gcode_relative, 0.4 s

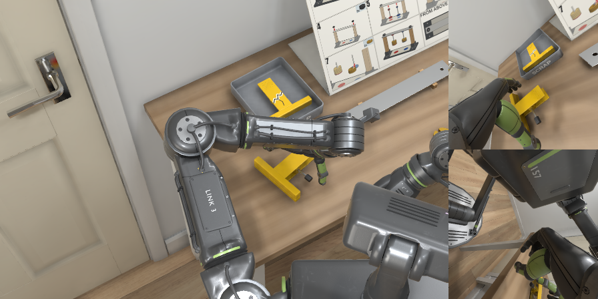R 294 -27 851, 26 40 -88, -78 62 6, 12, tips 15 28 124, 16 67 125, 6 43 74, -10 40 66, -21 39 59. L 424 106 853, -9 10 -99, -74 -67 0, 96, tips 15 20 119, 21 -113 120, 4 -113 121, -12 -113 118, -28 -111 97. Base. Camera -382 176 2139, 55 6 -84, 2 -100 -6

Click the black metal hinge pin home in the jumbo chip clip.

T1 G91 G1 X-0.3 Y0.4 Z0.1 A0.0 B0.0 C0.0 S12.3
T2 G91 G1 X1.1 Y1.4 Z-8.0 A-0.3 B-0.3 C0.5 S96.0
T2 M100 (thumb) -0.1 -5.0 3.0
T2 M100 (index) 0.0 4.4 3.4
T2 M100 (middle) 0.0 5.0 2.9
T2 M100 (ring) -0.1 4.9 3.1
T2 M100 (little) -0.6 8.9 5.4
